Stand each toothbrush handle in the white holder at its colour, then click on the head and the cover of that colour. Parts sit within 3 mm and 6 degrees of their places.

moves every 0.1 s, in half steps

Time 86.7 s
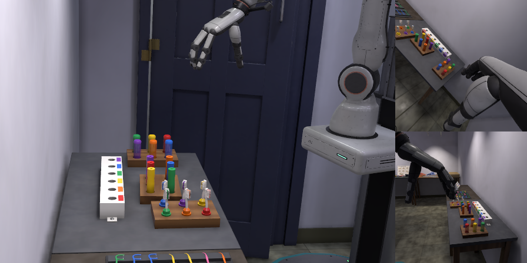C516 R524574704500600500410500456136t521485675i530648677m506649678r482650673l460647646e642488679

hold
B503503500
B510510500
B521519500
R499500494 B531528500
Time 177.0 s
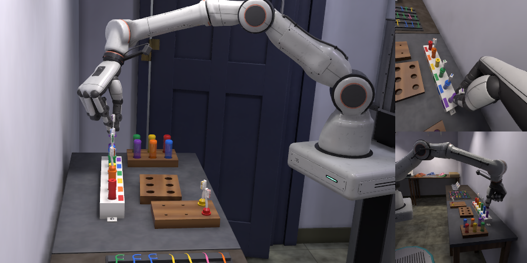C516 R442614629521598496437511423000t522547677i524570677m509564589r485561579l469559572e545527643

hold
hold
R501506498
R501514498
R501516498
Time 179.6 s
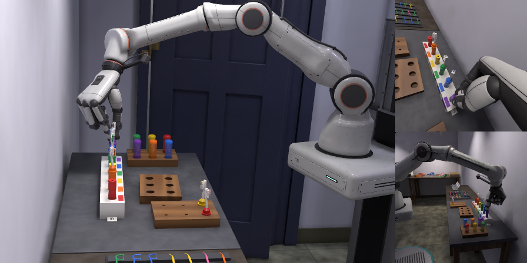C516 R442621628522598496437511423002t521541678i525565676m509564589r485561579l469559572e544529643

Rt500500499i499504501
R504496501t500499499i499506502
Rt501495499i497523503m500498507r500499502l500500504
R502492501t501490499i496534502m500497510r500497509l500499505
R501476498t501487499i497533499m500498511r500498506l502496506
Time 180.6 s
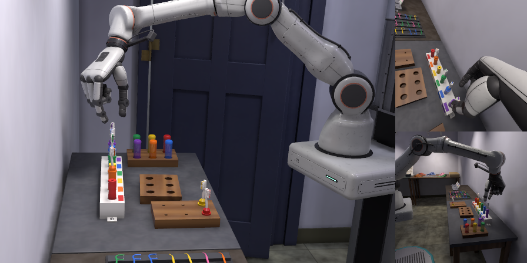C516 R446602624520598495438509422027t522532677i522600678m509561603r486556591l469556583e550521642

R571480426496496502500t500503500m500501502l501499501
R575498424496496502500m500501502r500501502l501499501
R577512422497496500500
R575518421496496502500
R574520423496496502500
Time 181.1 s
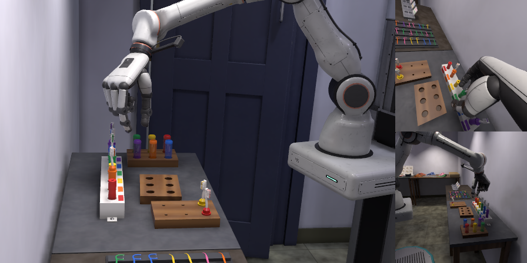C516 R464603605517598494441505420025t522534677i522600678m509562605r486557594l470555584e566504633

R575520424496496502500
R577520422
R574522423496498502500
R574522423496496502500
R575522424496496502500
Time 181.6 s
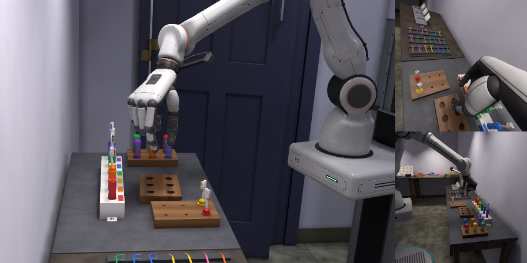C516 R486610582515598492443502418025t522534677i522599678m509562605r486557594l470555584e579496627

R574520425496496502500
R575520424496496502500
R574522423496496502500
R573524424495498504500
R568522431493498502500
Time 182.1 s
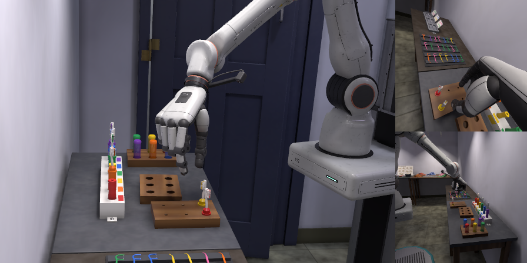C516 R506617561513599489445498416025t522534677i522599678m509562605r486557594l470555584e590492622

R562522439494496501500
R545518456496496502500
R527516473496496502500
R513508489
R504502498497500500500
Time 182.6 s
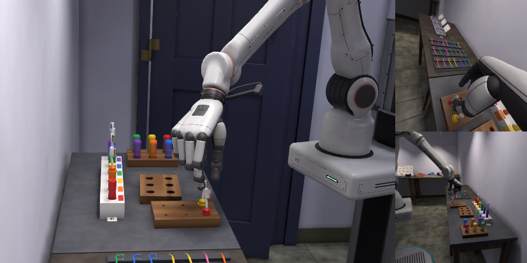C516 R514621552512599487448495415025t522534677i522599678m509562605r486557594l470555584e592492620

hold
hold
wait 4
R500500503
hold
hold
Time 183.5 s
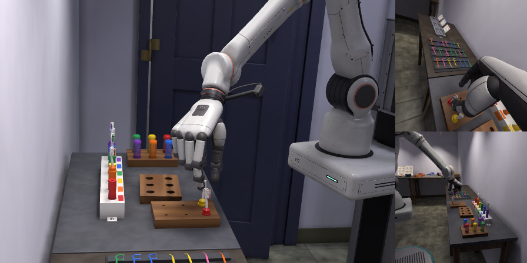C516 R514621552511598487448495415025t522534677i522599678m509562605r486557594l470555584e592492620

hold
R499516502t500504500i500494500
R496536502
R499552502t500504500i500494500
R500558500t500504500i500494500
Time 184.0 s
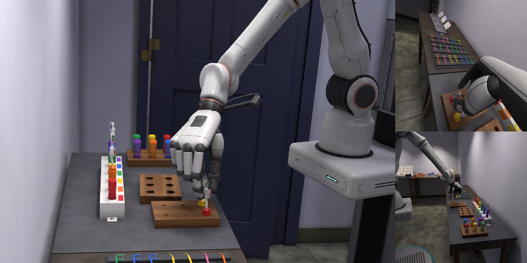C516 R514629552512598487448495415018t522538677i522593679m509562605r486557594l470555584e587494618

R502550501t500504500i500494500
R502536501t499504500i500493500
R500516503t499504500i500493500
Rt499504500i500493500
Rt500504500i501493499
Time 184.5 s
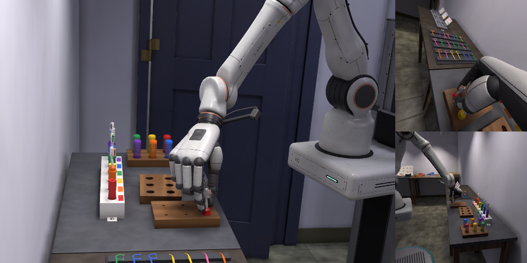C516 R514636552512598487448495415007t521544677i522583679m509562605r486557594l470555584e581497616

Rt500504500i501493500
Rt500505500i501494500
Rt500505500i500495500
Rt500505500i500495499
Rt500505500
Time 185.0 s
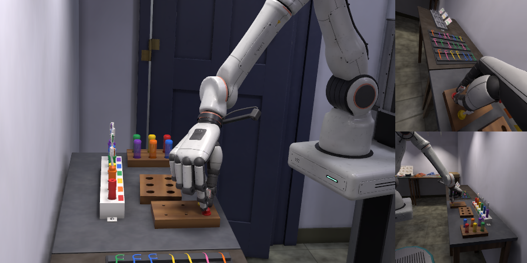C516 R514636552512598487448495415000t521550677i523575679m509562605r486557594l470555584e581497616

Rt500501499
Rt501505498i501494498m500500498r500501498l500500499
Rt501508497i502490497m500499495r500500496l500500496
Rt501510497i502490496r500500496l501500496
Rm500500495r500500496l501501496
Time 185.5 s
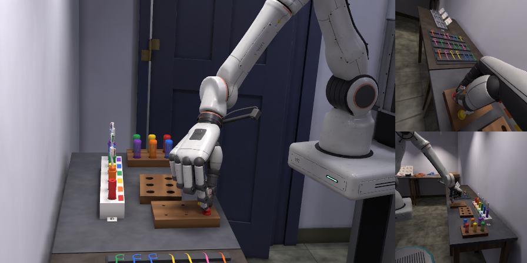C516 R514636552512598487448495415000t521551676i524574678m509561601r486557590l470555581e581497616

Ri501491497m500500495r500500496l501501496
R502494501r499500496
R500474500m500500496r499501496l500501497
R492450501m500500496r500501496l500501497
R461438506
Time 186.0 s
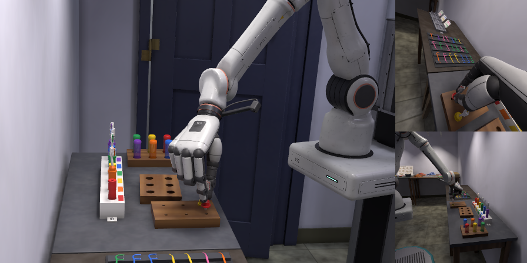C516 R512629552511598487448494415000t521552676i523574678m509561594r486557584l470557576e585495617

R426440510m500501496r500501497l500501497
R403454511
R396466513m500501497r499502498l500501498
R392472513m500502498r499502498l500501499
R392472513
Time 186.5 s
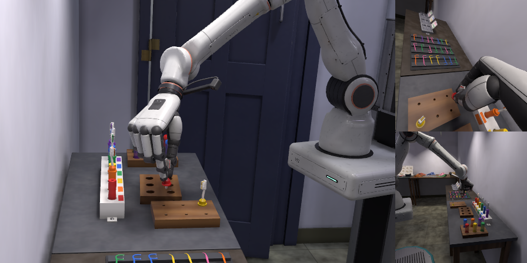C516 R485619555512598487448495415000t521552676i523574678m509563589r486559580l469559573e575500618

R395472512r500502499
R395470512
R402474512
R411480510
R435490507
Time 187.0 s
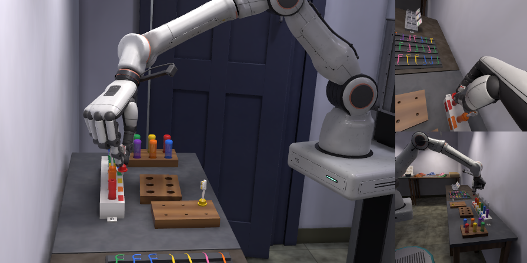C516 R460613557513598487448495415000t521552676i523574678m509564589r486561580l469559573e558512617

R461498506
R483500503
hold
hold
hold
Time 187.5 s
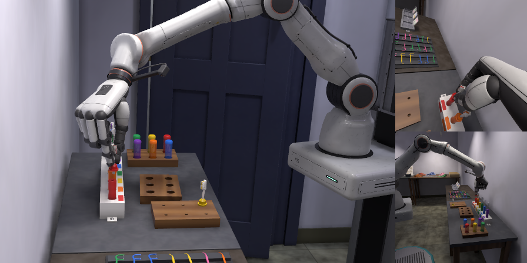C516 R455613558512598486448494415000t521552676i523574678m509564589r486561580l469559573e555515617

hold
hold
R498508499
R497516498
R500518497
R501510498
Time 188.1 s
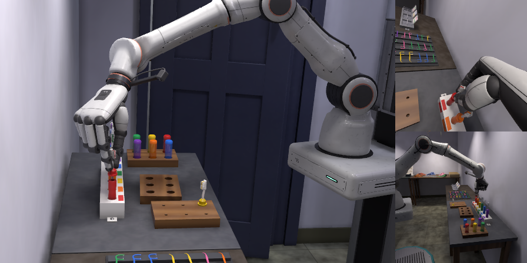C516 R454616557512598487448495415000t521552676i523574678m509564589r486561580l469559573e553516617

R502508501
R502510501
R502512501
R503514502
R503512502
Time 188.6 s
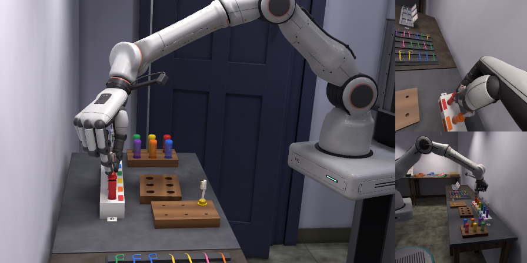C516 R454619557511598486448494415000t521552676i523574678m509564589r486561580l469559573e553517617

hold
hold
R505516504t502511497i502488496
R506526505t502513496i502486495
R506534505t502513496
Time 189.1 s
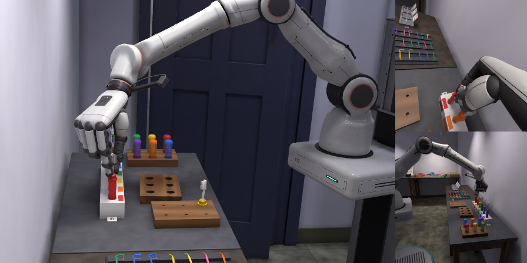C516 R454620558511598486448494415000t522552676i523574678m509564589r486561580l469559573e553517617

R506536505i503485494
R506532505t501513496
hold
hold
R504516501t500510497i501489496
R503502500t500503499i500496499
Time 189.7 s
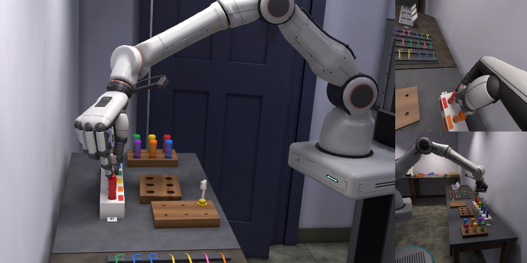C516 R454620558511598486448494415000t522553676i524574678m509564589r486561580l469559573e552518617

R501498498t500499500i500501500
Rt500499500
R503500500t500499500i500502500
R504498501t500498500i500502500
R502496501t500494500i499508500m500499502r500499502l500499502
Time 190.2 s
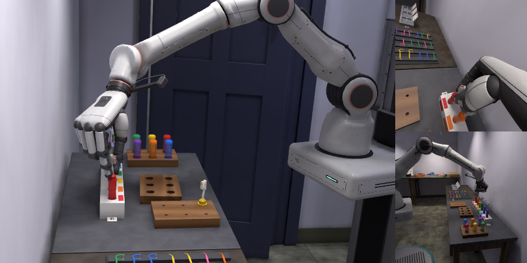C516 R454620558511598487448494415000t522550676i524576678m509564589r486561580l469559573e552518617

R502492501t500486500i498518499m500501505r500498506l500500504
R502478501t500483500i498520499m500500507r500498505l500498504
R503460500t500487501i498515500m500496508r500498509l501497508
R504434501500502500500t500495501m500498509
R515420503t500501500r500499507l501499505
